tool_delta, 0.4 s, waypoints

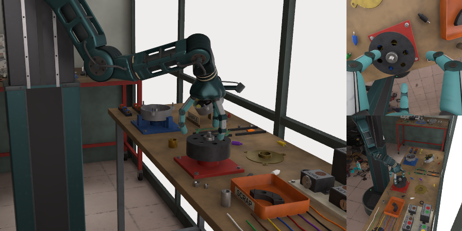R 100 353 1179, 1 100 0, -47 0 -88, 111, tips 0 -67 153, 54 31 152, -54 31 152. Base. Camera 480, 0 26 97, 100 -2 0

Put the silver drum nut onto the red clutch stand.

R506530500499501512470t500512500i484491499m516491498 B500500500
